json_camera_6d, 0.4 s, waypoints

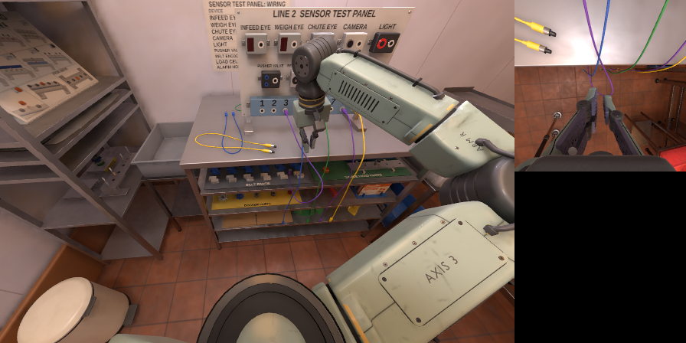R 166 -88 550, 19 60 78, 98 -18 -10, 9. Base. Head 10 45. Camera 1315, 0 -71 -71
{"arm": {"position": [0.166, -0.088, 0.550], "rotation": [-0.083, -0.782, 0.618, 0.978, -0.184, -0.102], "gripper": 0.009}, "base": [0.000, 0.000, 0.000], "head": [0.173, 0.785]}

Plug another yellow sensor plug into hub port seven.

{"arm": {"position": [0.133, -0.010, 0.594], "rotation": [-0.082, -0.715, 0.694, 0.845, -0.419, -0.332], "gripper": 0.000}, "base": [0.000, 0.000, 0.000], "head": [0.172, 0.784]}
